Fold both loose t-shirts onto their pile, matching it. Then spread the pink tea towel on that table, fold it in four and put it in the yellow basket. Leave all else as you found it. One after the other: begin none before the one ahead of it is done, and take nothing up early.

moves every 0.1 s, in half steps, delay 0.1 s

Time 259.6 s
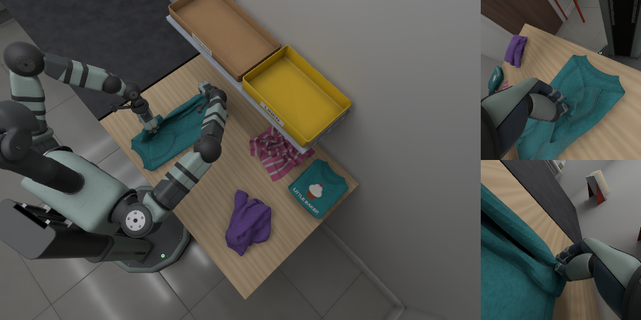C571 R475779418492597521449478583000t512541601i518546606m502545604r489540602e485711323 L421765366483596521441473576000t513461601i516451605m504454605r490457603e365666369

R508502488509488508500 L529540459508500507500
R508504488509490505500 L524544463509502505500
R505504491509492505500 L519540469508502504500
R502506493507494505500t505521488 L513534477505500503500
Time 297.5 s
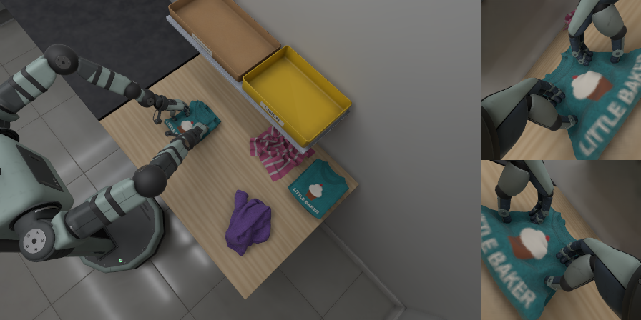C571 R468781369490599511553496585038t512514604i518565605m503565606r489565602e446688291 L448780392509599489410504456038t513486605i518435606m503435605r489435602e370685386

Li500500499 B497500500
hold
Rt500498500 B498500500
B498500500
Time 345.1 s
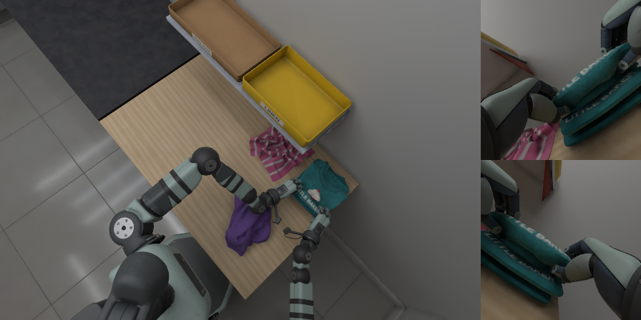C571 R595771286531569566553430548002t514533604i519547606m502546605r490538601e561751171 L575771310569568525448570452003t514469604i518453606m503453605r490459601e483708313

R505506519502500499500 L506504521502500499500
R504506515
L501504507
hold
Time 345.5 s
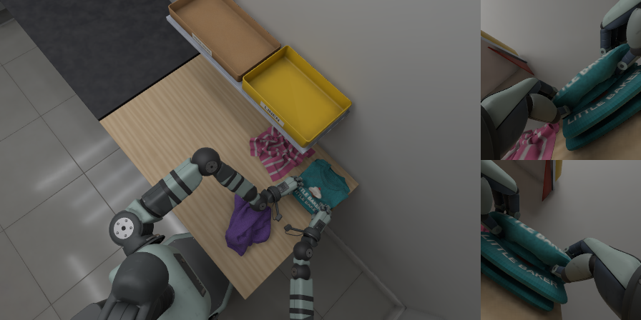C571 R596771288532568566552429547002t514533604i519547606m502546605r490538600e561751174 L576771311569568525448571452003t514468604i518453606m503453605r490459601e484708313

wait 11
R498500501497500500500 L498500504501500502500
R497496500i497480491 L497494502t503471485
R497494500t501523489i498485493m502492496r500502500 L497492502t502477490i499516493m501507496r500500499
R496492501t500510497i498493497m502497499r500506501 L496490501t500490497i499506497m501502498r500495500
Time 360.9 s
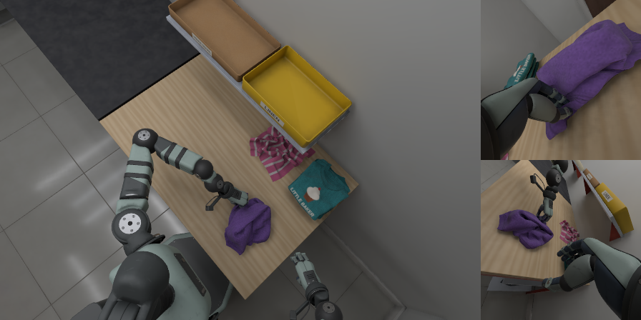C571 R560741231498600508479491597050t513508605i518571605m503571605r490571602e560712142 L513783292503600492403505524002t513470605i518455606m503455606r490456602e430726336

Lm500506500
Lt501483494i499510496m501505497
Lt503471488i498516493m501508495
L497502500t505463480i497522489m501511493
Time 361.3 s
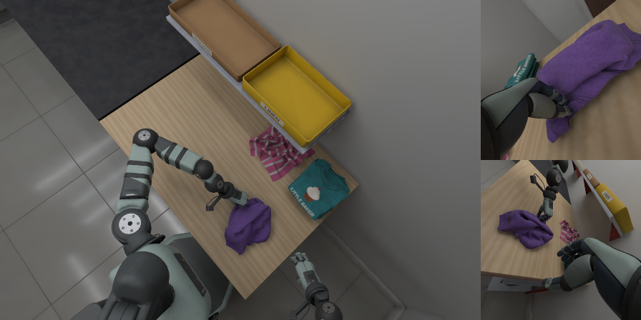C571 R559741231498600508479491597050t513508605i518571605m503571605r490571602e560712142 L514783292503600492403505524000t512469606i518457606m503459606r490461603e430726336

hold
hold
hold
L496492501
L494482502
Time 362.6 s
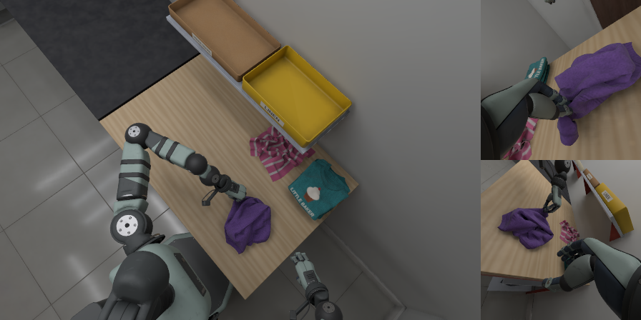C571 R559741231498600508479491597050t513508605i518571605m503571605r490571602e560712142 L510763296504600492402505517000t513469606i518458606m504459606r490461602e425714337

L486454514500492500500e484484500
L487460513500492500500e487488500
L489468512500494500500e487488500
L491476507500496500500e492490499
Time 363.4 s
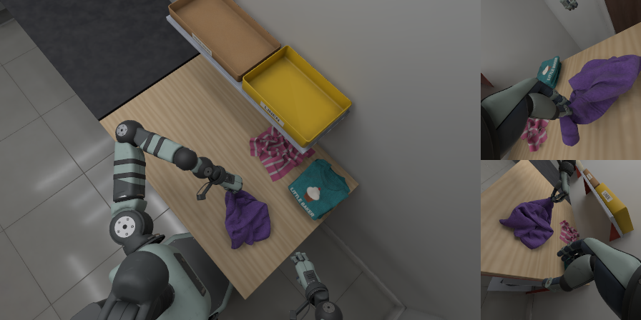C571 R559741231498600508479491597050t513508605i518571605m503571605r490571602e560712142 L507753300504600492401505511000t513469606i518458606m504459606r490461602e421710336

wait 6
L497498500
R497492500 L497492500
R497482500e504484505 L497482500e500484500
R499468498e502468503 L499468498e500468500
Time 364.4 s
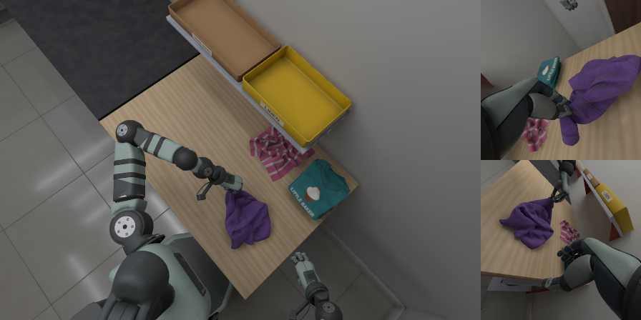C571 R559739231498600508479491597050t513508605i518571605m503571605r490571602e560710143 L507751300504600492401505511000t513469606i518457606m504459606r490461602e421709336

R499458498e501456502 L499458498e500458500
R497448500e502452503 L499448498e503454500
R497442500e502450506 L497442500e502450499
R499452498e502458506 L497452500e500456500
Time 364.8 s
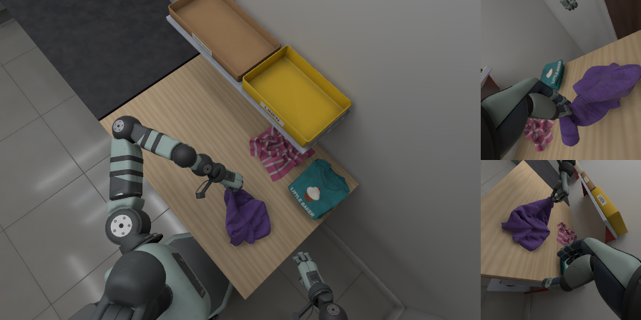C571 R559730231498600508479491597050t513508605i518571605m503571605r490571602e560700143 L507742300504600492401505511000t513469606i518457606m504459606r490461602e422698336

R499458498e502460503 L497458500e500460500
R497458500e502458503 L499456498e501460502
R497454500e502454503 L499454498e503456500
R498456497e501454502 L499456498e500456500
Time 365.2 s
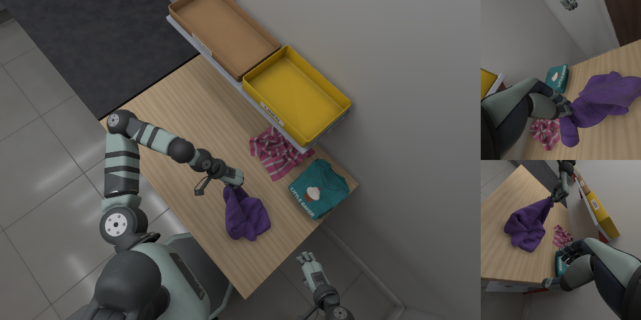C571 R559721232498600508479491597050t513508605i518571605m503571605r490571602e560691143 L507732300504600492401505511000t513469606i518457606m504459606r490461602e422689336

R499456498e501454502 L499456498e500456500
R497454500e502456503 L497454500e500458500
R497458500e502458503 L497458500e500460500
R497458500e501456502 L497458500e500458500
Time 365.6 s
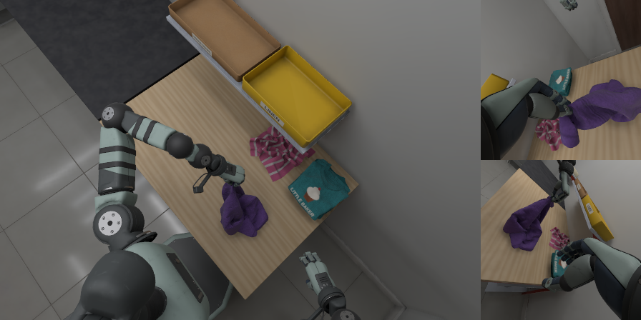C571 R559710232498600508479491597050t513508605i518571605m503571605r490571602e560681143 L507721300504600492401505511000t513469606i518457606m504459606r490461602e422680336

R499462498e500458500 L499462498e500460500
R498470497e500466500 L499470498e500468500
R498484497e501480502 L499484498e500482500
hold
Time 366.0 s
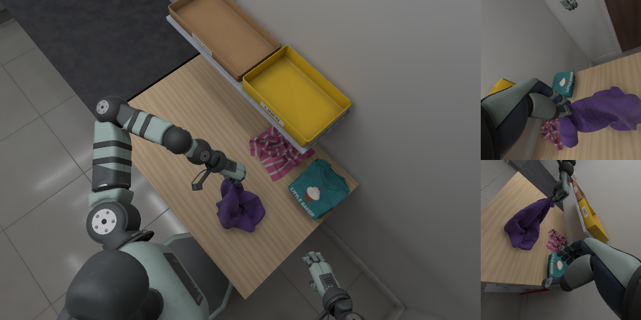C571 R559704231498600508479491597050t513508605i518571605m503571605r490571602e560674142 L507715300504600492401505511000t513469606i518457606m504459606r490461602e421673336

hold
hold
R497496500
L496496498
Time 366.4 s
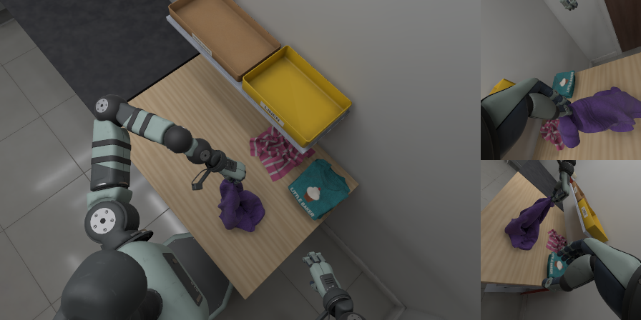C571 R560704231498600508479491597050t513508605i518571605m503571605r490571602e560674142 L507716300504600492401505511000t513469606i518457606m504459606r490461602e421673336

hold
hold
hold
hold
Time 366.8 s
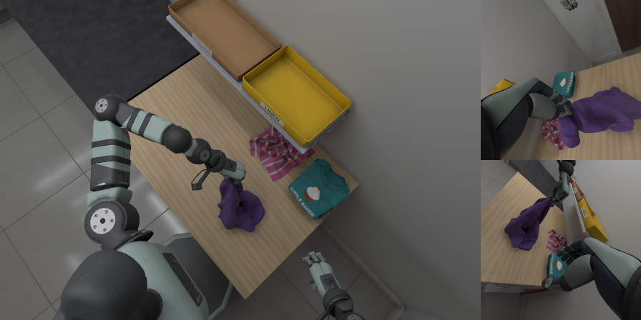C571 R559704231498600508479491597050t513508605i518571605m503571605r490571602e560674142 L507715300504600492401505511000t513469606i518457606m504459606r490461602e421673336

L494492505500498497500
L489486512499496496500
L484478518499496493500
L479472525501496492500
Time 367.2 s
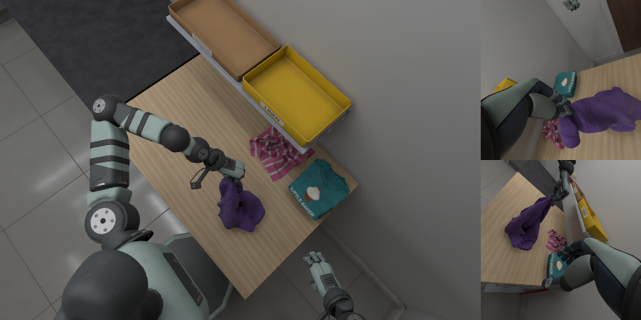C571 R560704231498600508479491597050t513508605i518571605m503571605r490571602e560674142 L505713302507599492401508509000t513469606i518457606m504459606r490461602e417672335

L475466530501494492500
L475464533500492490500
L476462534500492490500
L476462534500492490500
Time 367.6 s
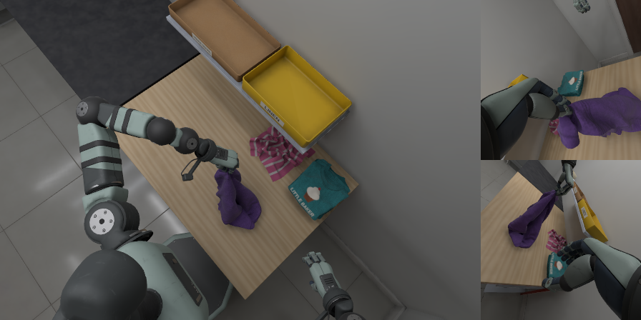C571 R559704231498600508479491597050t513508605i518571605m503571605r490571602e560674142 L501706308514599493401514504000t513469606i518457606m504459606r490461602e406672333

L475462533500494490500
L475462533500494490500
L475462533500492490500
L475460533501492489500
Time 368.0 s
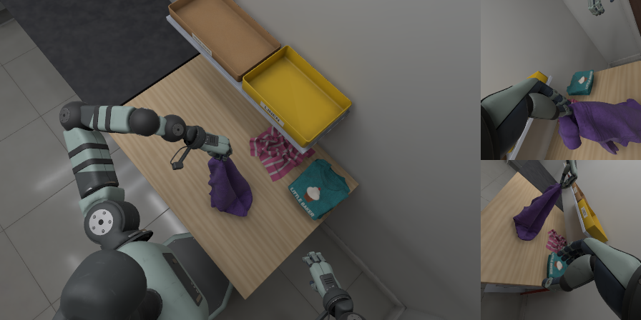C571 R559704231498600508479491597050t513508605i518571605m503571605r490571602e560674142 L496697317523597493403523498000t513469606i518457606m504459606r490461602e397673329

L476460531501492489500
L476462531500492487500
L476462531500492484500
L476462531503494485500
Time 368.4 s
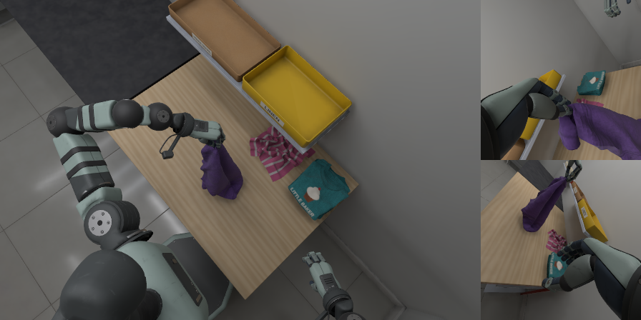C571 R559704231498600508479491597050t513508605i518571605m503571605r490571602e560674142 L491689324533594496406532493000t513469606i518457606m504459606r490461602e389674325

L478462527502494486500
L480468526500494487500
L485476520500494490500
L490482513501496494500
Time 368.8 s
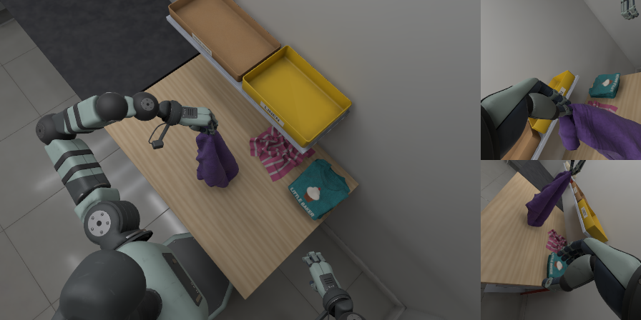C571 R559704231498600508479491597050t513508605i518571605m503571605r490571602e560674142 L487683330541591498409541489000t513469606i518457606m504459606r490461602e384676321

L494488505502498496500
hold
hold
hold
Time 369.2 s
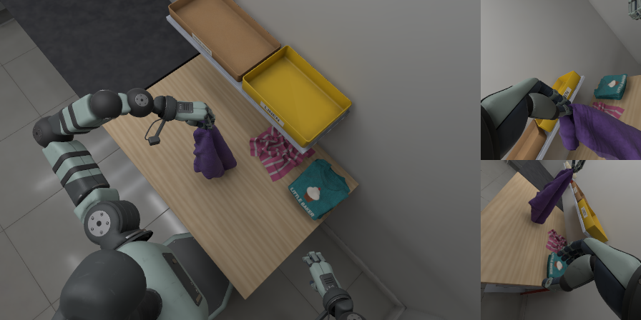C571 R559704232498600508479491597050t513508605i518571605m503571605r490571602e560674142 L487681331543590499410543488000t513469606i518457606m504459606r490461602e384676321

hold
hold
hold
hold
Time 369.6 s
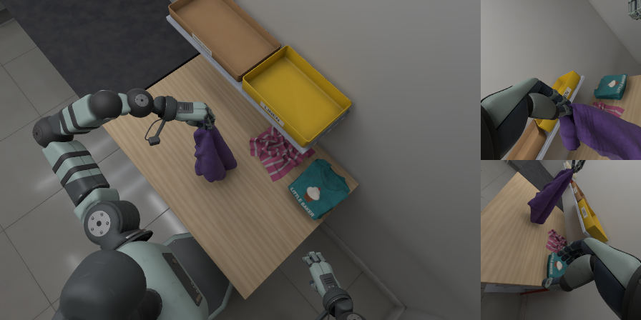C571 R559704232498600508479491597050t513508605i518571605m503571605r490571602e560674142 L487681331543590499410543488000t513469606i518457606m504459606r490461602e384676321

hold
hold
hold
hold
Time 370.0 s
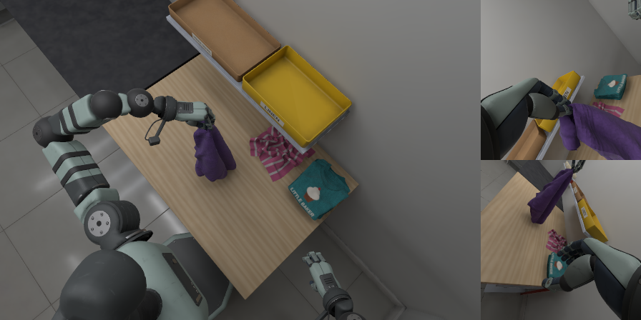C571 R559704232498600508479491597050t513508605i518571605m503571605r490571602e560674142 L487681331543590499410543488000t513469606i518457606m504459606r490461602e384676321

hold
hold
hold
hold
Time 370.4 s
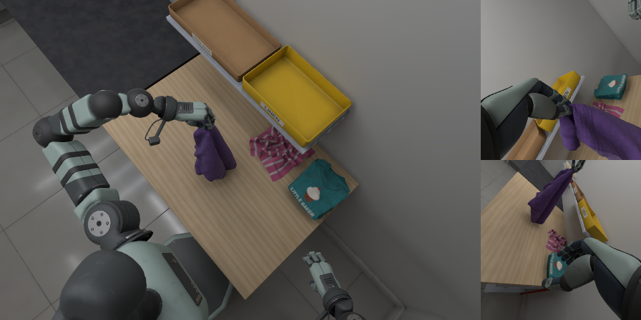C571 R559704232498600508479491597050t513508605i518571605m503571605r490571602e560674142 L487681331543590499410543488000t513469606i518457606m504459606r490461602e384676321

hold
hold
hold
hold
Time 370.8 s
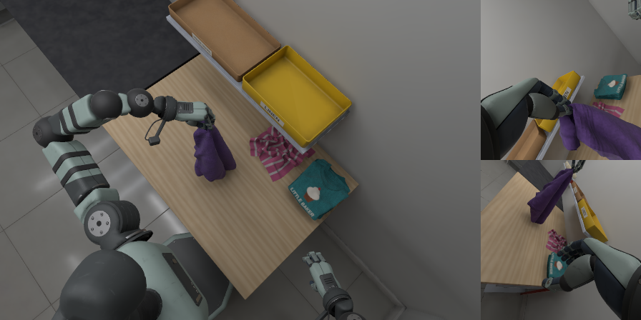C571 R559704232498600508479491597050t513508605i518571605m503571605r490571602e560674142 L487681331543590499410543488000t513468606i518457606m504459606r490461602e384676321

hold
hold
hold
hold
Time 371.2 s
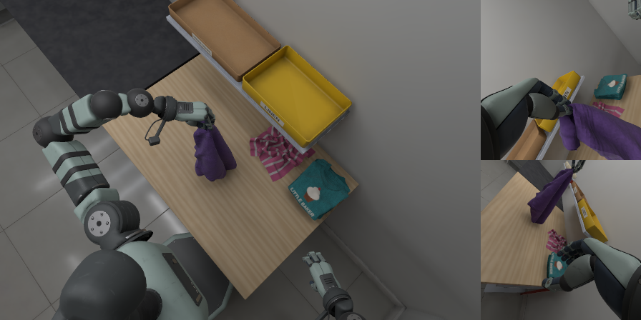C571 R559704232498600508479491597050t513508605i518571605m503571605r490571602e560674142 L487681331543590499410543488000t513468606i518457606m504459606r490461602e384676321

hold
hold
hold
hold
hold
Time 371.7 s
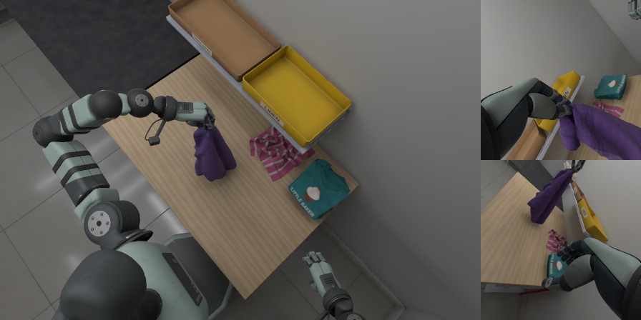C571 R559704232498600508479491597050t513508605i518571605m503571605r490571602e560674142 L487681331543590499410543488000t513468606i518457606m504459606r490461602e384676321

hold
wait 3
L500498497
L503498498 B499501500
L506498498 B498502501
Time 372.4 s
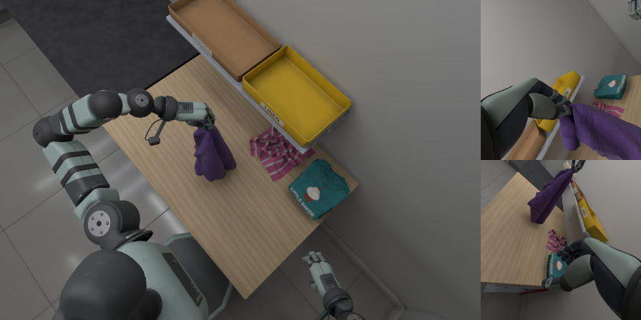C571 R559704232498600508479491597050t513508605i518571605m503571605r490571602e560674142 L487681331543590499410543488000t513468606i518457606m504459606r490461602e384676321

L506498498 B497503501
L508498497 B496504501
L513500497 B495504501
L516500498 B494505501
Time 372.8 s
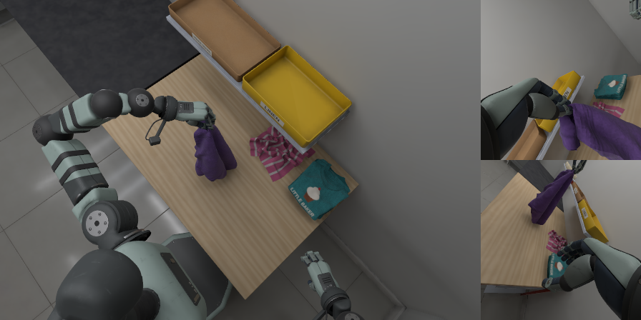C571 R557704232498600508479491597050t513508605i518571605m503571605r490571602e558674143 L487681331543590499410543488000t513468606i518457606m504459606r490461602e383675322

L519498495500502500500 B493506502
L522496495 B492507502
L523498497 B492507502
L525498496 B491507502
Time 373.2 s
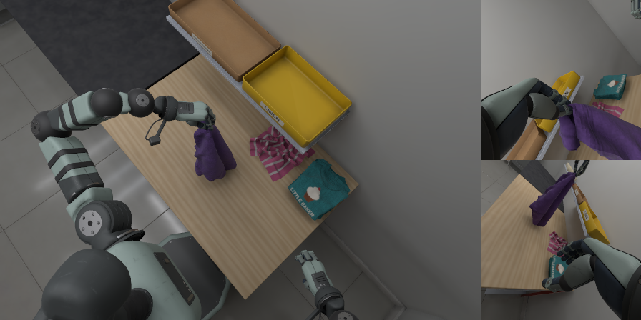C571 R553704233498600508479491597050t513508605i518571605m503571605r490571602e554674144 L487681331543590499410542489000t513468606i518457606m504459606r490461602e382674325

L529498495 B490508503
L531498494500502500500 B489509503
L529498495 B489510503
L532498495 B489510503
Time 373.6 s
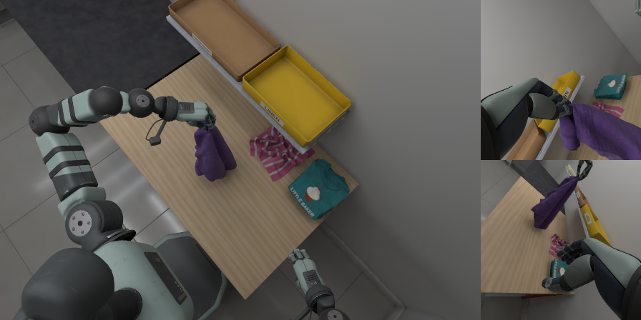C571 R547704234498600508478491597050t513508605i518571605m503571605r490571602e548674145 L487681331543590499410542489000t513468606i518457606m504459606r490461602e381672328

L535500495 B489510503
L535500495499502498500e538498516 B488510503
L536498494e538500516 B487511503
L536498494 B487511503
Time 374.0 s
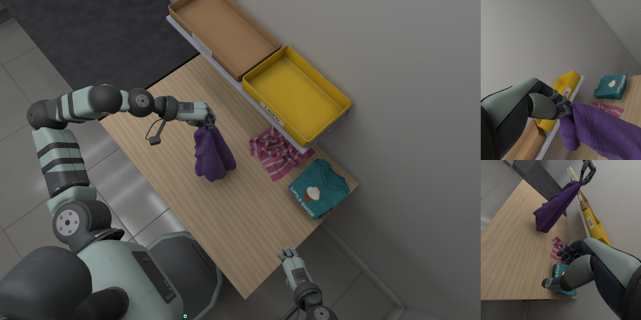C571 R540704235498600508477491597050t513508605i518571605m503571605r490571602e542674146 L487681331543590498410542488000t513468606i518457606m504459606r490461602e381671331

L536498494502500499500 B488511503
L538498493502502499500 B487511504
L537498496 B487511504
L537498496 B487511503
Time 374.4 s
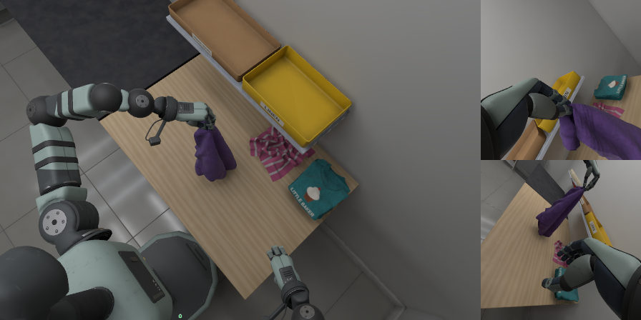C571 R533704236498600508476491597050t513508605i518571605m503571605r490571602e535674147 L487681331543590499410543489000t513468606i518457606m504459606r490461602e380670333

L536498494500502500500 B488511503
L535498493 B488511503
L535498493 B488511503
L532498495 B489510503
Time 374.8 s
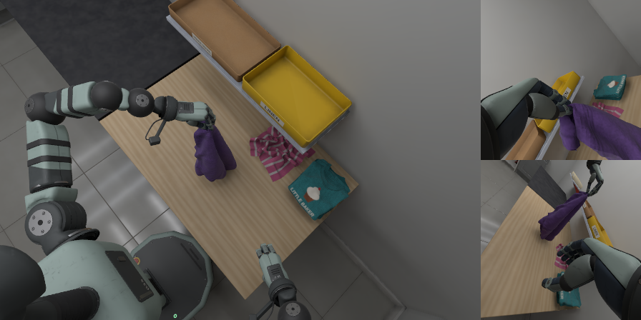C571 R525704237498600508475491596050t513508605i518571605m503571605r490571602e529674148 L487681331543590499410542488000t513468606i518457606m504459606r490461602e380668335

L530498496 B489509503
L530498496500502500500 B490509503
L529498495 B490508503
L525498496 B491508502
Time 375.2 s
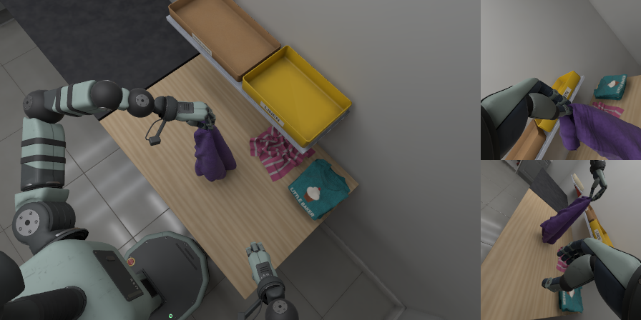C571 R519704238498600508474491596050t513508605i518571605m503571605r490571602e523674149 L487681331543590499410542488000t513468606i518457606m504459606r490461602e379667335

L522500495 B492507502
L521498494e525506503 B493506502
L520498497 B493506502
L518500496500502500500 B494505501
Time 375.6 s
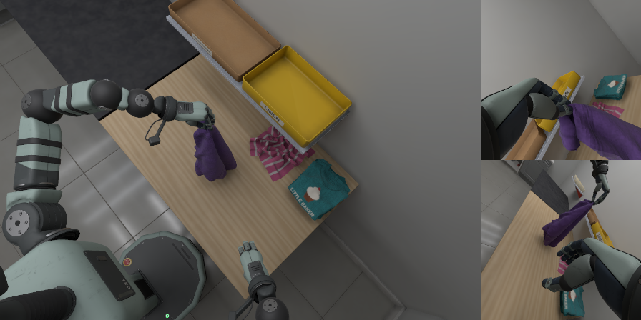C571 R514704239498600508473491596050t513508605i518571605m503571605r490571602e519674150 L487681331543590499410542488000t513468606i518457606m504459606r490461602e380667335

L513498497 B495505501
L509498498 B496504501
L506498498 B497503501
L503498498 B498501501
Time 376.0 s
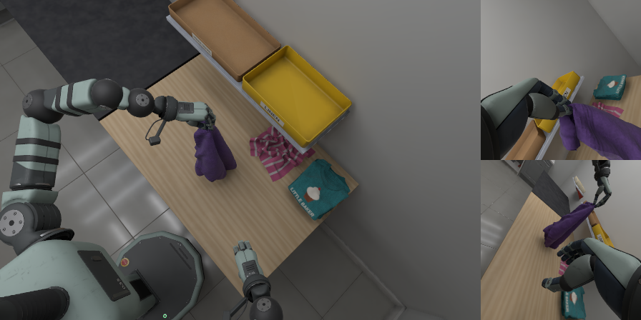C571 R511704239498600508473491596050t513508605i518571605m503571605r490571602e517674150 L487681332543590499410542488000t513468606i518457606m504459606r490461602e379667335

hold
L500498497
hold
hold
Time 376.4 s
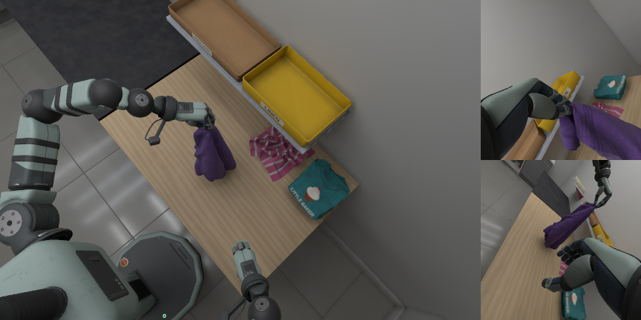C571 R511704239497600508473491596050t513508605i518571605m503571605r490571602e517674150 L487681331543590499410542488000t513468606i518457606m504459606r490461602e379667335

hold
hold
hold
hold
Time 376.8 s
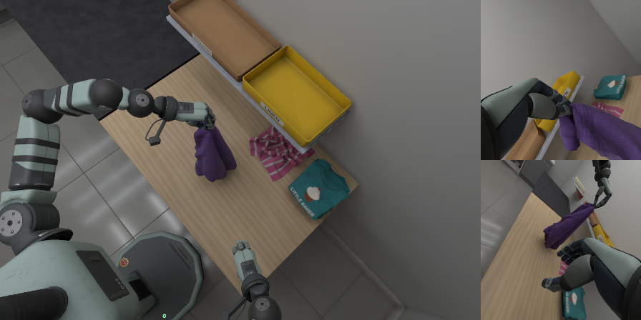C571 R511704239497600508473491596050t513508605i518571605m503571605r490571602e517674150 L487681331543590499410542488000t513468606i518457606m504459606r490461602e379667335

hold
hold
hold
hold
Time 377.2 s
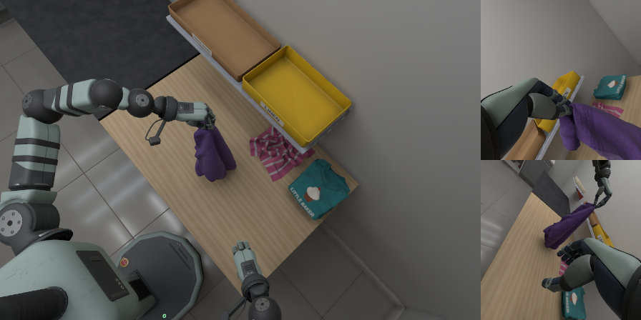C571 R511704239497600508473491596050t513508605i518571605m503571605r490571602e517674150 L487681331543590499410542488000t513468606i518457606m504459606r490461602e379667335

hold
hold
hold
hold
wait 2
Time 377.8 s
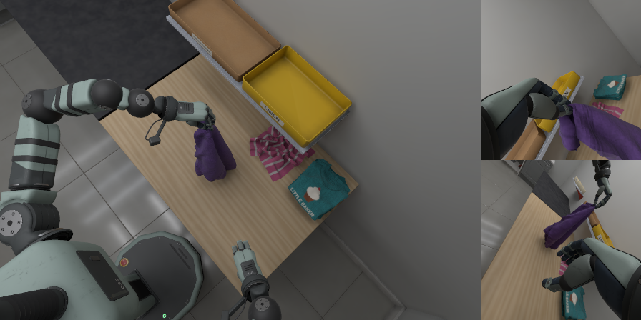C571 R511704239497600508473491596050t513508605i518571605m503571605r490571602e517674150 L487681331543590499410542488000t513468606i518457606m504459606r490461602e379667335

hold
R500500500501504502500 L497496500
R502502503500508503500t500499500i500501500 L497492500500498497500
R503504508499510506500 L498486497502496496500
R506506511499514508500i500501500m500501500r500501500 L498484497502496496500
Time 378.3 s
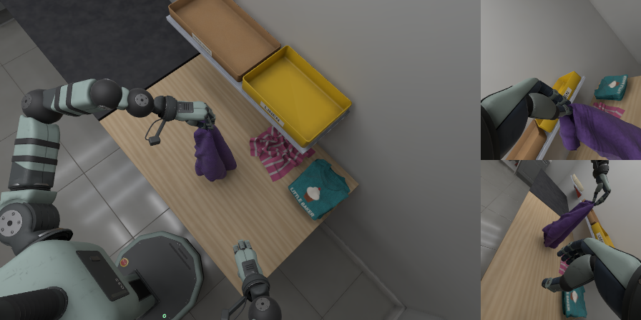C571 R512704240495600508478491597050t513508605i518571605m503571605r490571602e517674150 L487680331544590500411544487000t513468606i518457606m504459606r490461602e379666335

R507506512500518510500 L496482498501496494500
R507506512500518510500t500498500i500501500m500502500 L497480500501496494500
R507508512500518510500m500501500r500501500 L496480498501494494500
R508508514500520510500i500501500m500501500r500501500 L498480497501494494500
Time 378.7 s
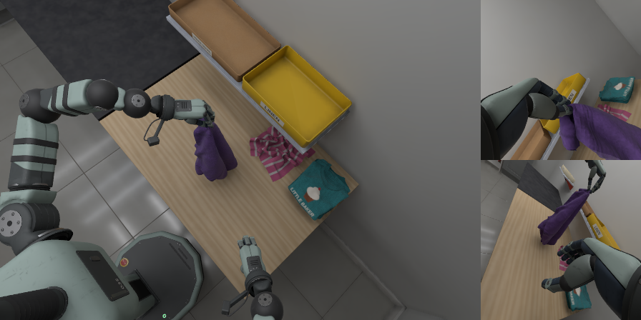C571 R513706243489599509492490599053t513506605i518572605m503572605r490572602e518675151 L487676331547588502413547484000t513468606i518457606m504459606r490461602e378665335

R508506514500520510500i500501500 L496482498501496494500
R507506515500520510500i500501500m500501500r500501500 L496482498501496494500
R505508516500520510500i500501500r500501500 L497482500501494494500
R505508516500520510500t500498500i500501500m500501500r500502500 L497482500501494494500
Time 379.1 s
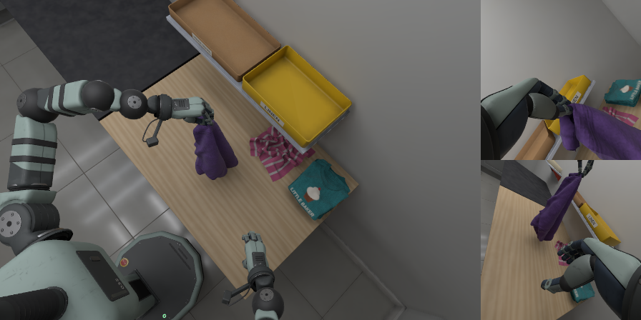C571 R515708247483598511508490599054t513506605i518573605m503573605r490573602e518676153 L487672331551586504416551481000t512468606i518457606m504459606r490461602e378665335

R507506515499520511500i500501500m500501500 L498482497502496496500
R506506513499518511500i500501500m500502500 L498484497502496496500
R504506515500518510500t500499499i500501500 L496486498501494494500
R504506515500520510500i500502500r500501500 L497486500501494494500
